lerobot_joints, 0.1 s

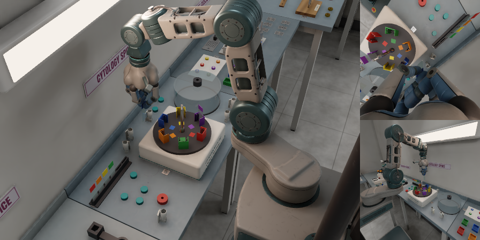R joints 25 -28 7 108 0 64 4, 557 -47 223, 1 0 -100, 100 0 1, 0, tips 0 -8 157, -23 0 97, 0 8 157, 15 0 128. Torso joints 588. Base. Camera 25 736 1055, 33 -64 -69, -89 -45 -1
{"j1.pos": 24.6, "j2.pos": -28.0, "j3.pos": 7.4, "j4.pos": 107.9, "j5.pos": -0.4, "j6.pos": 64.2, "j7.pos": 3.9, "grip.pos": 0, "thumb_x.pos": 0.0, "thumb_y.pos": -7.7, "thumb_z.pos": 157.4, "index_x.pos": -22.7, "index_y.pos": 0.0, "index_z.pos": 96.6, "middle_x.pos": 0.0, "middle_y.pos": 8.1, "middle_z.pos": 156.5, "ring_x.pos": 15.1, "ring_y.pos": 0.0, "ring_z.pos": 128.1, "t1.pos": 587.6, "forward.pos": 0.0, "left.pos": 0.0, "turn_left.pos": 0.0}

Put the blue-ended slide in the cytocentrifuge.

{"j1.pos": 29.3, "j2.pos": -27.3, "j3.pos": 5.7, "j4.pos": 111.5, "j5.pos": 0.1, "j6.pos": 62.6, "j7.pos": -1.8, "grip.pos": 0, "thumb_x.pos": 0.0, "thumb_y.pos": -4.1, "thumb_z.pos": 155.6, "index_x.pos": -23.4, "index_y.pos": 0.0, "index_z.pos": 97.9, "middle_x.pos": 0.0, "middle_y.pos": -0.6, "middle_z.pos": 151.7, "ring_x.pos": 18.1, "ring_y.pos": 0.0, "ring_z.pos": 125.2, "t1.pos": 587.5, "forward.pos": 0.1, "left.pos": 0.0, "turn_left.pos": 0.0}
